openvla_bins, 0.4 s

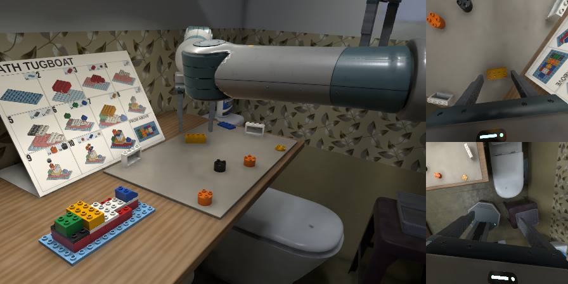R 467 -280 918, -5 93 37, 73 -22 65, 128. L -54 -46 981, -5 93 38, -99 0 -13, 80. Camera 385, 5 -93 -38

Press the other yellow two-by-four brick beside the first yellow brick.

128 128 128 128 128 128 255 128 145 134 128 128 128 160
